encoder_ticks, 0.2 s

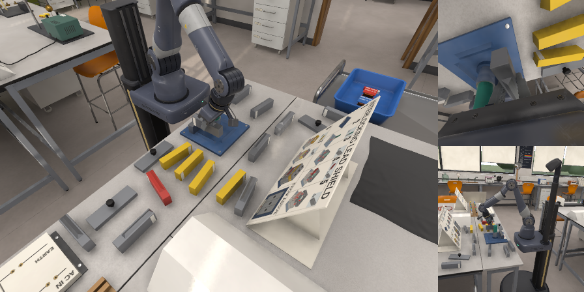R joints 16 35 92 -7 77 -13, 382 -122 92, -43 0 -90, 0 -100 0, 25. Torso joints 559. Base. Camera 820 -595 644, -44 54 -72, 79 61 -3
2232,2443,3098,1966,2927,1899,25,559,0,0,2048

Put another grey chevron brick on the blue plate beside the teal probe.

2231,2449,3099,1965,2922,1901,0,560,0,0,2048
